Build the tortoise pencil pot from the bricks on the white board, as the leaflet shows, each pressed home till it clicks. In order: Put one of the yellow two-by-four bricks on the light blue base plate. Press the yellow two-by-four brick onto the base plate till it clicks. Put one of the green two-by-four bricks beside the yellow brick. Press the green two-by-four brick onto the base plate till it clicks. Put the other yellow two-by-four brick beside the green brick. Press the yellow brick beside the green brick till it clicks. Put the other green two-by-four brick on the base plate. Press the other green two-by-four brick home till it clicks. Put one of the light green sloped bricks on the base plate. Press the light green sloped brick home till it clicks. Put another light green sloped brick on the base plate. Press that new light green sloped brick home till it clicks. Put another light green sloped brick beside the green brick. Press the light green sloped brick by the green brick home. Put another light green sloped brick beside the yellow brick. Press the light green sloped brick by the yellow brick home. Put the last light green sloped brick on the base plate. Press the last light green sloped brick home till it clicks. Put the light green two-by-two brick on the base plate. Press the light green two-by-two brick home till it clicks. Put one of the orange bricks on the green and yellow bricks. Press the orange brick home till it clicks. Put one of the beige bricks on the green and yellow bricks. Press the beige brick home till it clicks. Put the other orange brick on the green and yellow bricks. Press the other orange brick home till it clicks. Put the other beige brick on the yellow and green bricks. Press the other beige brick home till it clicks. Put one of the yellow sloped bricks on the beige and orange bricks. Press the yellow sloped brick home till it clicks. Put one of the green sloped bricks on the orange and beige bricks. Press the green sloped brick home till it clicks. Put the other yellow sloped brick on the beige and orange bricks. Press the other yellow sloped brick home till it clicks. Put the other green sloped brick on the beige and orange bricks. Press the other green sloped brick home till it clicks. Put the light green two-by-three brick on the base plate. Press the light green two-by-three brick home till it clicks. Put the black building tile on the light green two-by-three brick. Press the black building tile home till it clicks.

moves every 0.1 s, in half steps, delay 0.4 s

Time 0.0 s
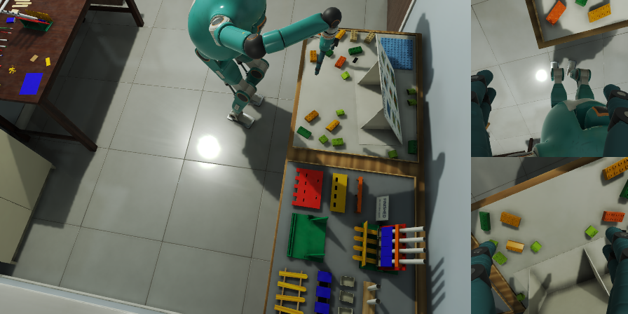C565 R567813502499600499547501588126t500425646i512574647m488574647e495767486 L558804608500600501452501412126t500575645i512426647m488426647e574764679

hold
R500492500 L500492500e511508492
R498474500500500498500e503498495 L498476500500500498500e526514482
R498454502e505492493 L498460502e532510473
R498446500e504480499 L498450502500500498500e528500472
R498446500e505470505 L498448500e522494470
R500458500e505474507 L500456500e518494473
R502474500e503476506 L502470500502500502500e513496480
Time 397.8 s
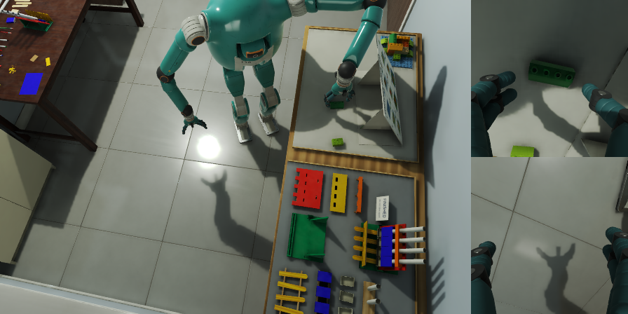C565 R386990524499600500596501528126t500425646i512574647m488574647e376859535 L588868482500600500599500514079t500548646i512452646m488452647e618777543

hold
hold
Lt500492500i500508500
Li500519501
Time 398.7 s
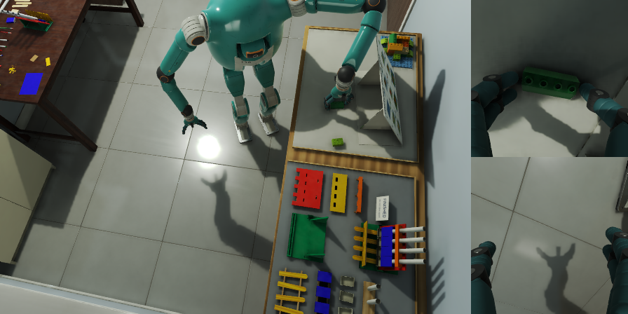C565 R386990524499600500596501528126t500425646i512574647m488574647e376859535 L588875483500600500599500513070t500543646i512459647m488452647e618781542

Lt500486498i500522494
Lt500481497i500522494
Lt500477497
hold
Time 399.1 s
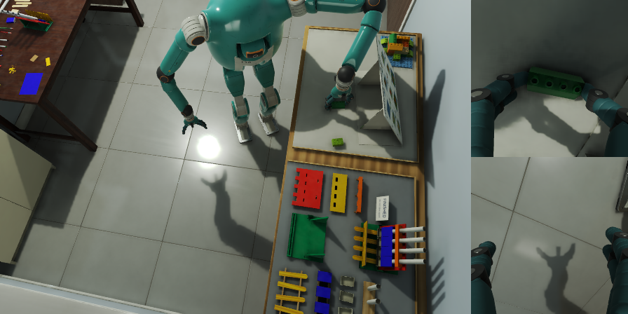C565 R386990524499600500596501528126t500425646i512574647m488574647e376859535 L588874483500600500599500513067t500545646i512470648m488452647e618781542

hold
L500496500
L500488500
L500478500
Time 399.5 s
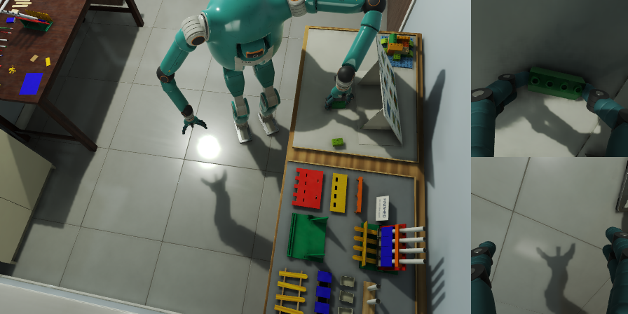C565 R386990524499600500596501528126t500425646i512574647m488574647e376859535 L588875483500600500599500513066t500544645i512471648m488452647e618781542

L500474500
L498482500
hold
L500498500
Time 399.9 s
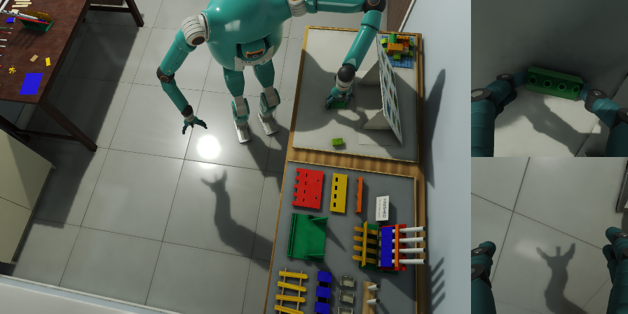C565 R386990524499600500596501528126t500425646i512574647m488574647e376859535 L588873483500600500599500513065t500542645i512468649m488452647e619780542

hold
hold
hold
L510476501500498500500
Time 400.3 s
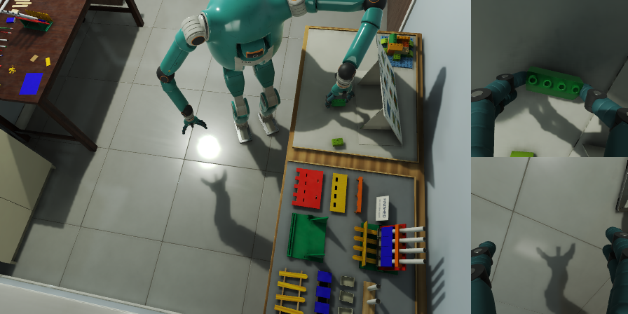C565 R386990524499600500596501528126t500425646i512574647m488574647e376859535 L588870483500600500599500513065t500542645i512468649m488452647e619779543

L521452503500496500500
L529432516500492500500
L534426535500486500500
L529430556500482502500
L519442574500478502500
L511454585500476500500
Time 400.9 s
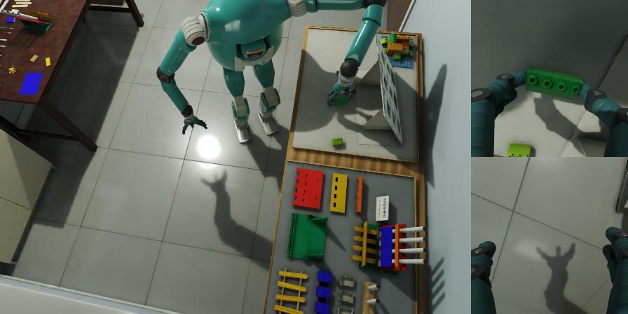C565 R386990524499600500596501528126t500425646i512574647m488574647e376859535 L590864483500600500599500515065t500542645i512468649m488452647e619777546

L506462592502474500500
L506470594502470502500
L510476596500468502500
L516480597500468502500e476506613
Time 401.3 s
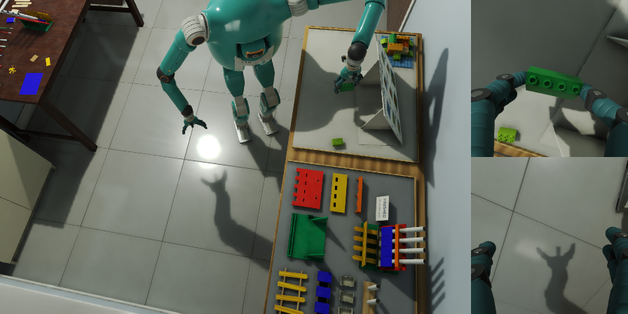C565 R386990524499600500596501528126t500425646i512574647m488574647e376859535 L596850494500600500596501527065t500542645i512468649m488452647e621772562

L520484596502468502500
L526488593502466502500
L536492592502464502500
L547494588500464502500
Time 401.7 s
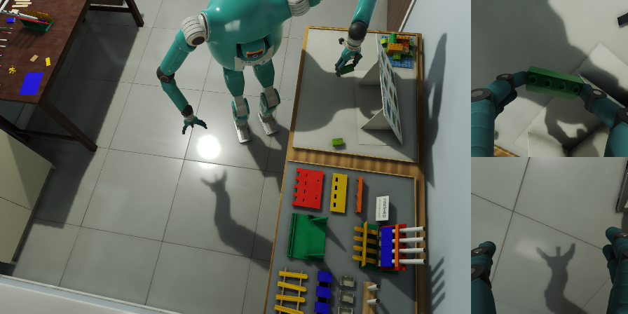C565 R386990524499600500596501528126t500425646i512574647m488574647e376859535 L598843514499600499588501547065t500542645i512468649m488452647e619770585

L557496583500464500500e444514585
L565498573500464500500e453514564
L572502564500464502500e462508544
L581506555500466502500e476500526
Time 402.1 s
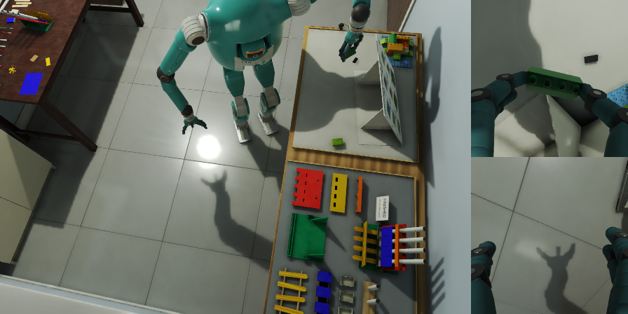C565 R386990524499600500596501528126t500425646i512574647m488574647e376859535 L604840534499600500573501568065t500542645i512468649m488452647e611772609

L588508546502466500500e491500509
L594508535502468500500e505498495
L594512522500470500500e516498484
L597514514500470498500e526498472
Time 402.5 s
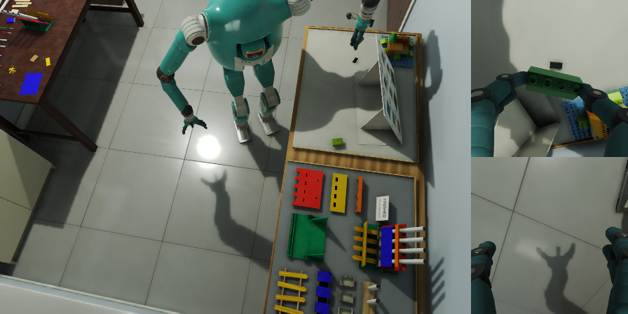C565 R386990524499600500596501528126t500425646i512574647m488574647e375859535 L617839550498600498552503585065t500542645i512468649m488452647e600774623

L598516506500472498500e533498463
L597518498500476500500e539498450
L598522490500478500500e542500441
L596524482500482498500e545500433
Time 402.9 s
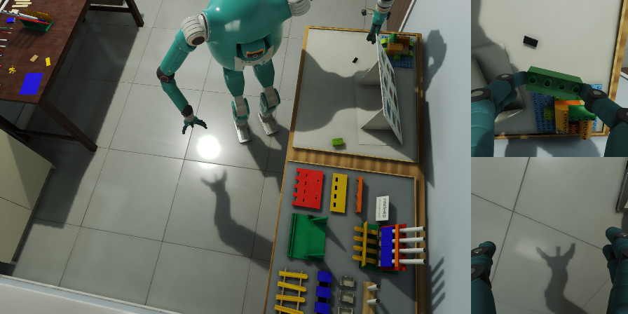C565 R386990524499600500596501528126t500425646i512574647m488574647e376859535 L637841558497600498530502595065t500542645i512468649m488452647e600774623

L594526478500484498500e545500423
L585532473500490498500
L575536471
L555532474
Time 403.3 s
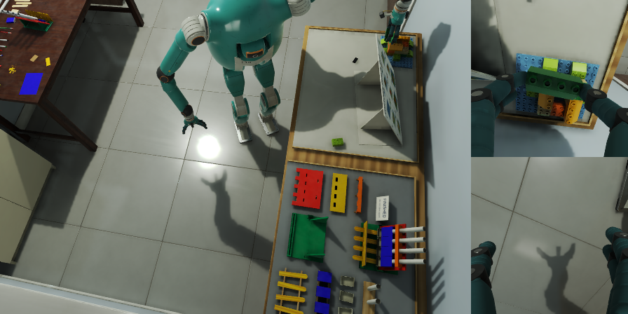C565 R386991524499600500596501528126t500425646i512574647m488574647e375859535 L658845558497600498512503599065t500542645i512468649m488452647e608774613

L534528483
L515516494
L504506499
L500500500500498498500
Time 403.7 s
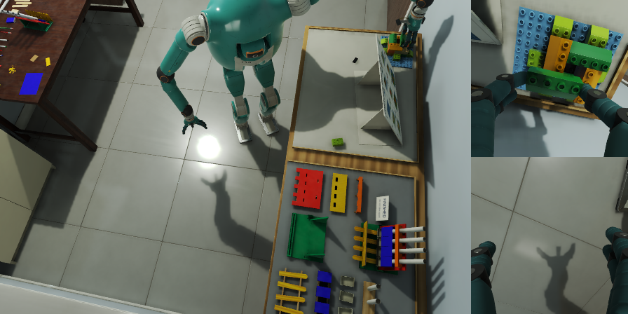C565 R386990524499600500596501528126t500425646i512574647m488574647e376859535 L676852552497600497504503600065t500542645i512468649m488452647e617774594

L500500500
hold
L500502500
L500510500502502500500
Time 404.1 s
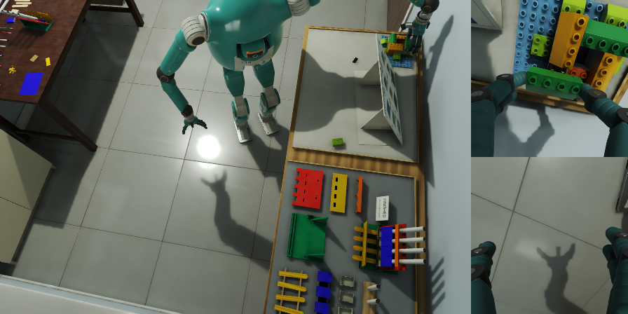C565 R386990524499600500596501528126t500425646i512574647m488574647e375859535 L681856550498600497504503600065t500542645i512468649m488452647e620774587

L500520502504502499500
L500522502
L500518502
L500514500
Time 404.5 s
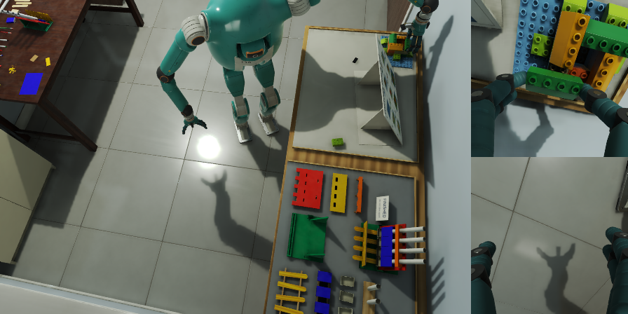C565 R386990524499600500596501528126t500425646i512574647m488574647e376859535 L681856550499600497503503600065t500542645i512468649m488452647e620774587

L500510500
L500506500
L500504500
hold
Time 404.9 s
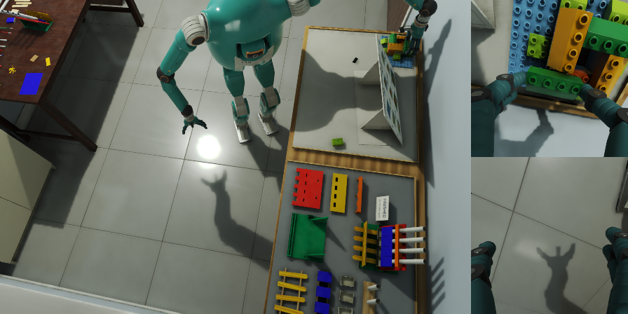C565 R386990524499600500596501528126t500425646i512574647m488574647e376859535 L681861550499600499504501600065t500542645i512468649m488452647e620774585

hold
hold
Lt500506500i500483500m500503500
Lt500509500i500479500
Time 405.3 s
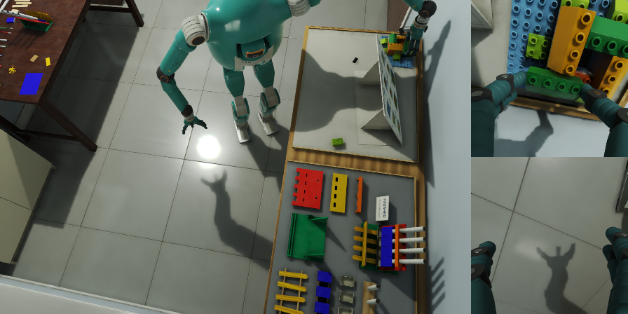C565 R386990524499600500596501528126t500425646i512574647m488574647e376859535 L681862550499600499504501600064t500542645i512468649m488452647e620774584

Lt500512500i500477500m500503500
Lt500506500i500486498
Lt500499500i500501499
Lt500493500i500508499
Lt500493500i500509500
Lt500496500i500506499
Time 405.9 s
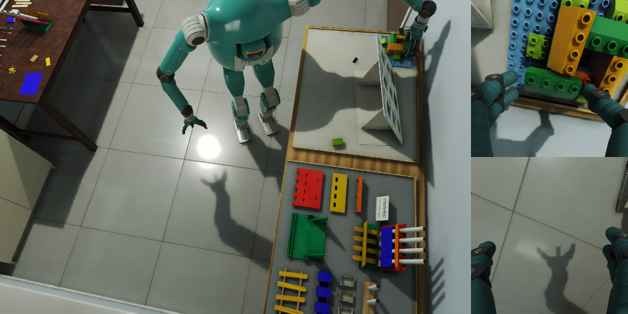C565 R386990524499600500596501528126t500425646i512574647m488574647e376859535 L681862550499600499504501600079t500549645i512451649m488455647e620774584

Lt500499500
Lt500501500i500501499
hold
hold
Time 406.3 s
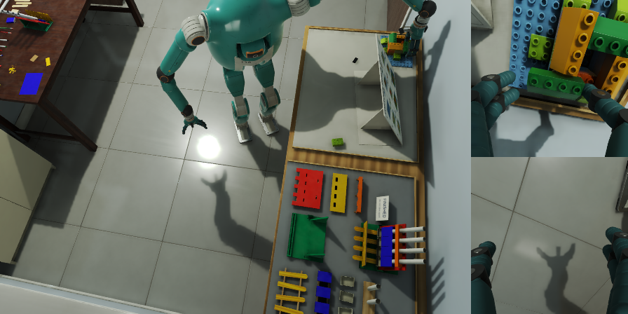C565 R386990524499600500596501528126t500425646i512574647m488574647e376859535 L681862550499600499504501600074t500546645i512453648m488455647e620774584

L500498500508504499500
L500496500516508498500
L498494498522512497500
L498494498524514496500
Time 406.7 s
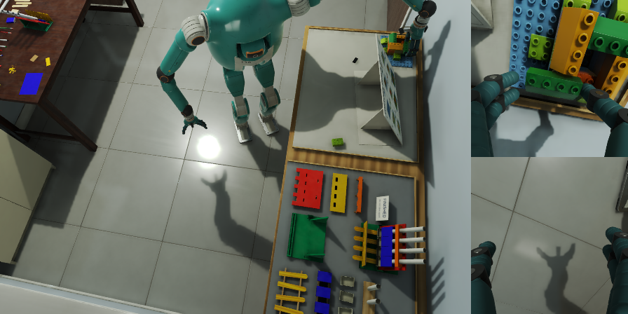C565 R386990524499600500596501528126t500425646i512574647m488574647e376859535 L681862550499600499504501600072t500545645i512456647m488455647e620774584

L498494498526514496500
L497496496526512496500
L497498496520510497500
L498498500514508498500
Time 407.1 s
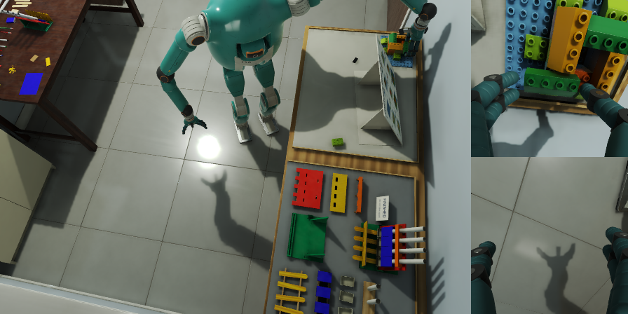C565 R386990524499600500596501528126t500425646i512574647m488574647e376859535 L681861551501600509509491599072t500545645i512456647m488455647e621774581

L501500506
L501500508
L502500512
L502500514
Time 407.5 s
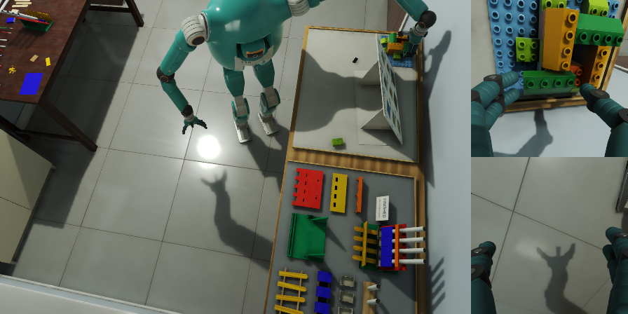C565 R386990524499600500596501528126t500425646i512574647m488574647e376859535 L680860550505597525518474595072t500545645i512456647m488455647e622774576

L502500516
L502500516
L502500516
L502500514
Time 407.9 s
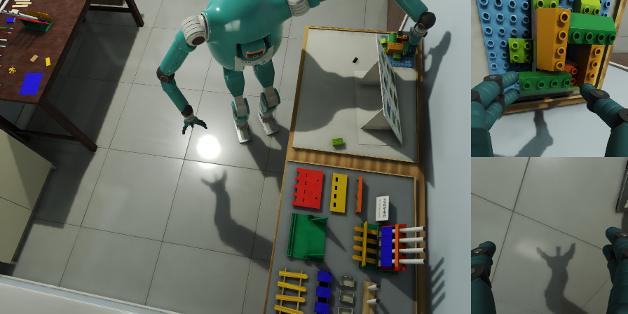C565 R386990524499600500596501528126t500425646i512574647m488574647e376859535 L680860552506596528519471594072t500545645i512456647m488455647e622774577

L502500512
L501500510
hold
hold
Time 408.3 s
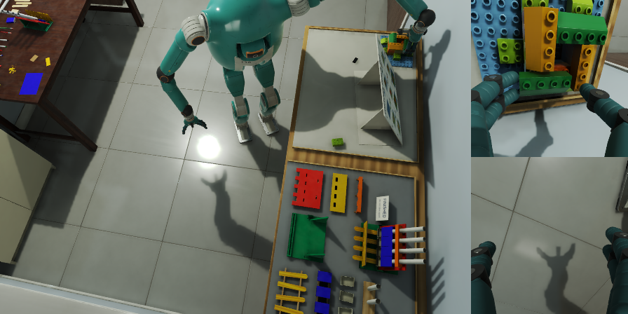C565 R386990524499600500596501528126t500425646i512574647m488574647e376859535 L681860556506596528519472594072t500545645i512456647m488455647e621774579

hold
L505500493502502500500
L514500484502502498500
L528500482501500494500
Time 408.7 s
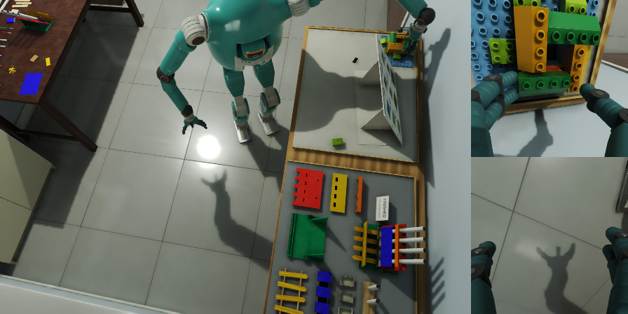C565 R386990524499600500596501528126t500425646i512574647m488574647e376859535 L681860557506596528519472594073t500545645i512456647m488455647e621774580

L541500488499500492500
L542500500495500491500
L539500515493500491500
L527500532493500493500
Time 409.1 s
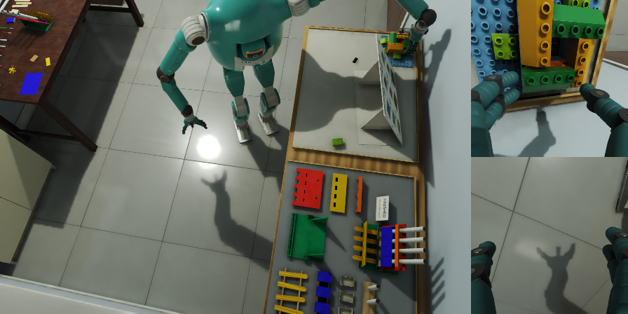C565 R386990524499600500596501528126t500425646i512574647m488574647e376859535 L683860555507596528520471594073t500545645i512456647m488455647e621774578

L515502544
L504502542498500498500
L500500530
L494500517
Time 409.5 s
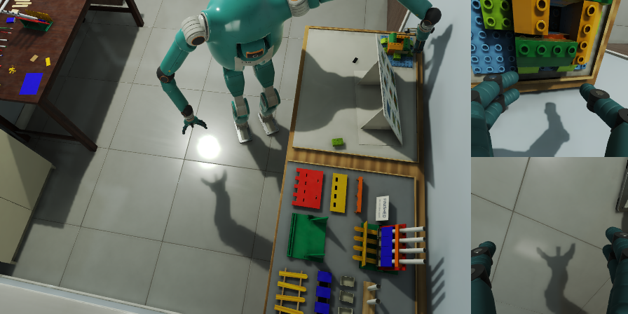C565 R386990524499600500596501528126t500425646i512574647m488574647e376859535 L692860556513596525518473595073t500545645i512456647m488455647e622776573

L493502509
L492500503
L492500503
L492500501
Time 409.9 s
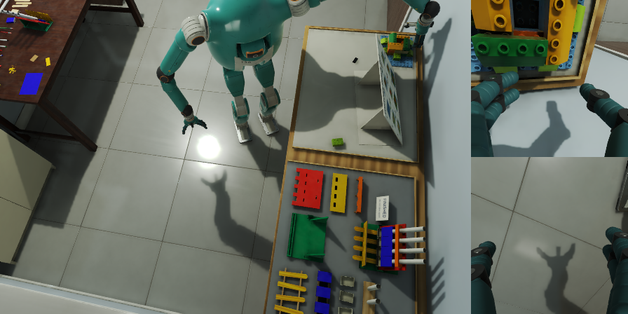C565 R386990524499600500596501528126t500425646i512574647m488574647e376859535 L693860564514596524518474595073t500545645i512456647m488455647e622775578

L494500501
hold
hold
Li500500499
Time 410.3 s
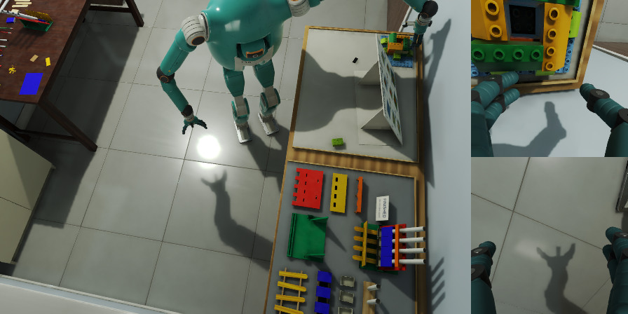C565 R386990524499600500596501528126t500425646i512574647m488574647e376859535 L691861565514596524518474595073t500545645i512456647m488455647e621775581

hold
L500498500t500504500i500496500m500497500
L502490498498500500500i500495500
L503478495494502503500
L498472486487502506500i500498500
L488470473481500509500
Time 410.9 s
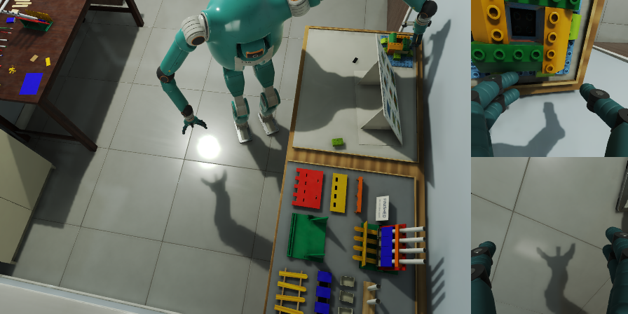C565 R386990524499600500596501528126t500425646i512574647m488574647e376859535 L691861565514596524518474595073t500545645i512456646m488455647e621775582

L471474456475500512500i500501500
L458482446473502512500i500501500
L453494442473502512500
L458502446475502512500
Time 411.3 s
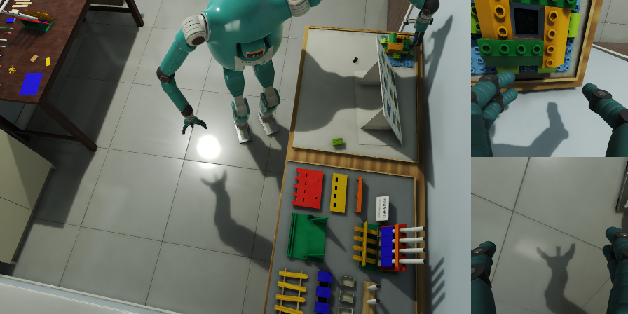C565 R386990524499600500596501528126t500425646i512574647m488574647e376859535 L691857564512597519519479596080t500549645i512451646m488453647e620774584

L469510456479500511500
L479512471487500508500
L490508485492500503500
hold
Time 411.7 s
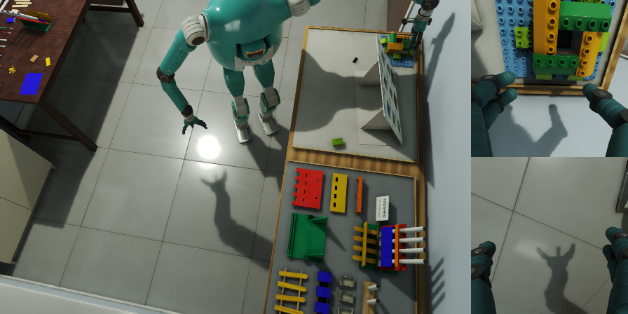C565 R386990524499600500596501528126t500425646i512574647m488574647e376859535 L683853553504600501521499598080t500549645i512452646m488453647e619773589

L500500500
hold
hold
L502500500
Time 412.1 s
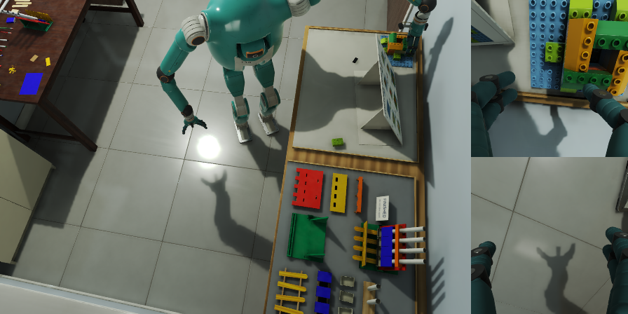C565 R386990524499600500596501528126t500425646i512574647m488574647e376859535 L678855545498599490521510597080t500549645i512452646m488453647e619773590

L504502501
L502510502
L500520500
L500526500
L500528502
L500532502
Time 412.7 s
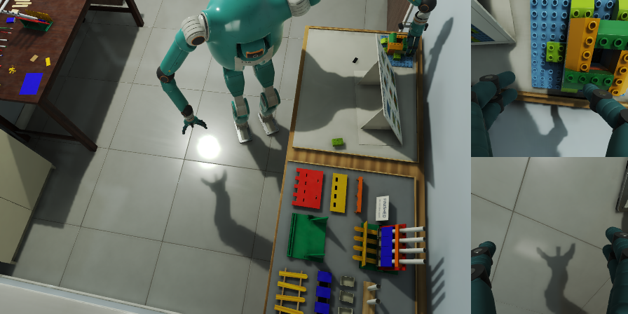C565 R386990524499600500596501528126t500425646i512574647m488574647e376859535 L678855546498599489520511597080t500549645i512452646m488453647e619773590

L500534502500502502500
L499532504
L496530503t500502502
L500528502t500503502
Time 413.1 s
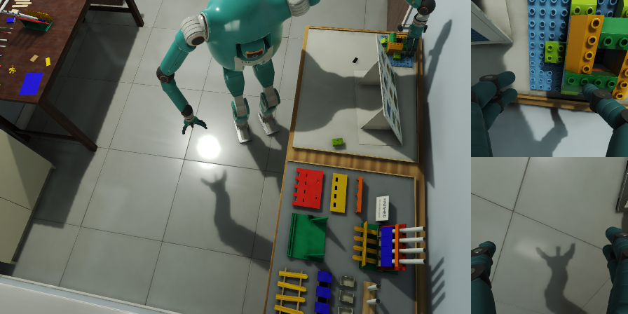C565 R386991524499600500596501528126t500425646i512574647m488574647e376859535 L678858546499600490520510597079t500548645i512452646m488453647e619773588

L502528502t500504503
hold
L502528502t500505503
Lt500505502
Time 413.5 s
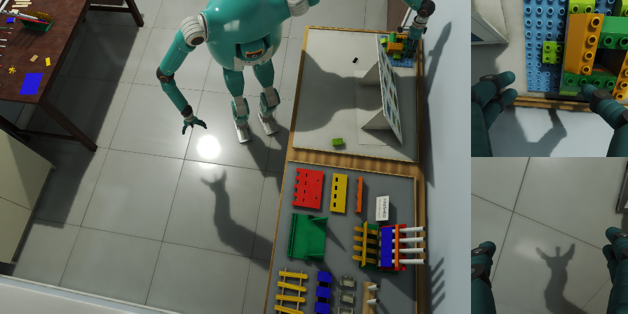C565 R386991524499600500596500528126t500425646i512574647m488574647e376859535 L678859546499600494521506598077t500547644i512452646m488453647e620773586

Lt500506502
L503526504t500499501i500504500m500504500
L501512504t500490500i500512500m500512500
L499492504i500512500
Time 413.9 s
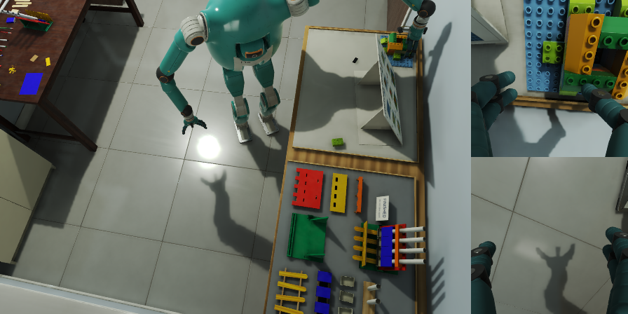C565 R386991524500600500596500528126t500425646i512574647m488574647e376859535 L678859545499600495520505598078t500547645i512452646m488453647e620774585

L498472500t500491500i500512500m500512500
L494456499t500489500i500510500m500505500
L477454509494502501500t500496500i500505500m500505500
L457460521496506501500t500495500i500504500m500505500
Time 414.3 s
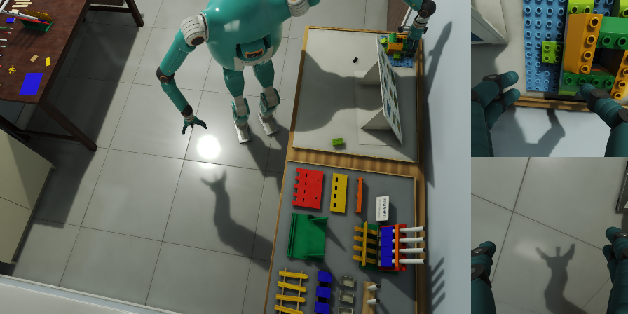C565 R386991524499600500596501528126t500425646i512574647m488574647e376859535 L678859546499600495520506598068t500544646i512458647m488459647e620774585

L428464531500514500500t500496499i500503499m500505499
L404464536500524500500t500486497i500511498m500511498e454496596
L388466535500532500500t500495499i500504499m500504499e445498595
L382472526502538502500t500502501i500499501m500499501e445498581
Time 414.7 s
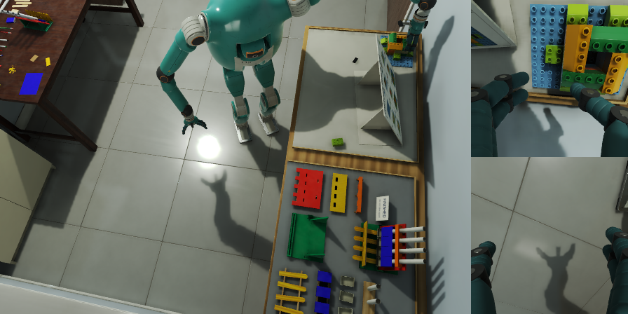C565 R386990524499600500596501528126t500425646i512574647m488574647e375859535 L675850547498599490522510597049t500534646i512468647m488467647e618772592

L379478516502546502500m500496501e451498564
L377482504502550502500e457500551
L375486488502554500500e469500535
L377490472502558500500m500499500e484502516
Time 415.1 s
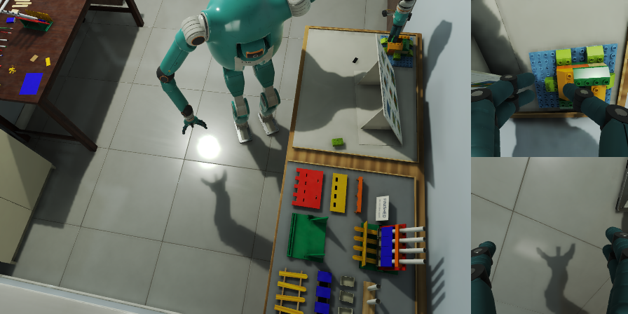C565 R386990524499600500596501528126t500425646i512574647m488574647e375859535 L654843554497600491540510591033t500525644i512475645m488475646e608771612

L386496454502562500500e507502493
L392500437502566500500e532502467
L403504421502568500500e554500439
L416506407502568500500e568498411
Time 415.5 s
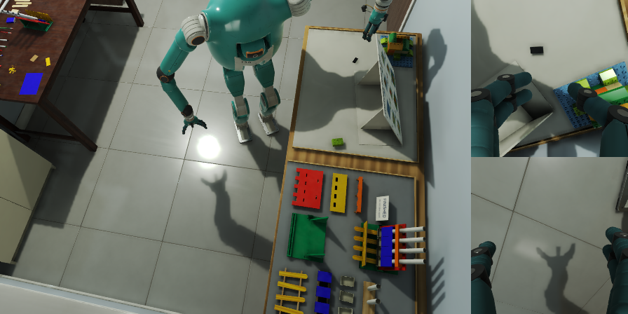C565 R386990524499600500596501528126t500425646i512574647m488574647e376859535 L628839554495600494571508570042t500531646i512471647m488471647e598771624

L428510397502570500500
L437510392500570500500
L447512387498570498500
L454514383498570498500
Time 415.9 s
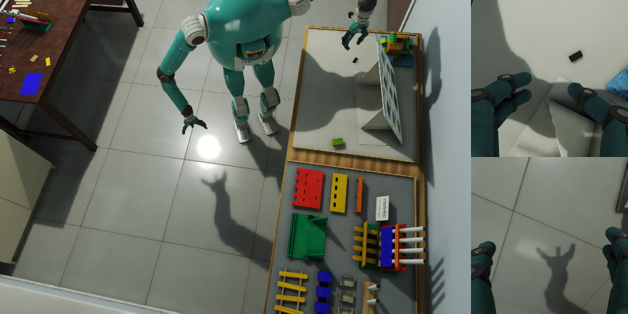C565 R386990524499600500596501528126t500425646i512574647m488574647e376859535 L606839540495600499596506529043t500531646i512471647m488471647e604771618

L462514380498568498500
L468516379498568498500
L472516379498568498500e496508363
L476518378498564498500e485508373
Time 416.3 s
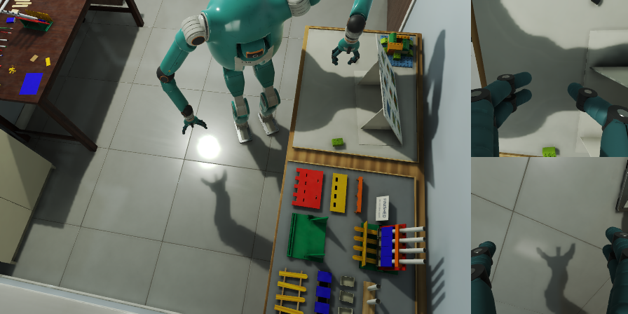C565 R386990524499600500596501528126t500425646i512574647m488574647e375859535 L593841516496600501597505477043t500531646i512471647m488471647e618770590

L480518378495562497500
L484522379498558498500
L486522379498554498500
L488528378496552499500
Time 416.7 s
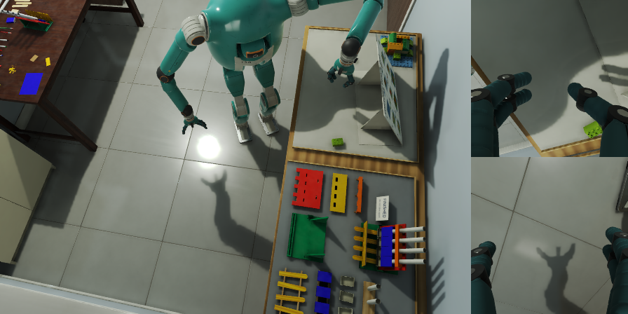C565 R386990524499600500596501528126t500425646i512574647m488574647e376859535 L586845490497600503574504432043t500531646i512471647m488471647e621771559

L490532378496548499500
L493536384496542499500e440534406
L493540396498532498500e435534417
L495542410498524498500
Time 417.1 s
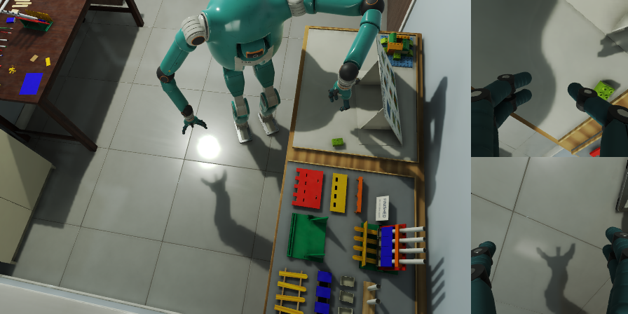C565 R386990524499600500596501528126t500425646i512574647m488574647e375859535 L582850464499600502539503408043t500531646i512471647m488471647e614776533

L497542438498516498500
L501536465498510500500
L502520486
L501508496
